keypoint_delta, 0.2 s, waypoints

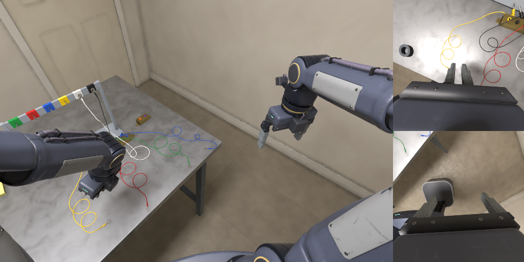R 242 472 394, 0 100 0, 97 0 26, 110. L -297 596 296, -39 92 1, 39 16 91, 14. Camera 1541, 0 74 67, 100 0 0

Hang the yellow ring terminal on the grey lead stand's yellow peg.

R500500500500500500500500500 L481520472518507498544517491
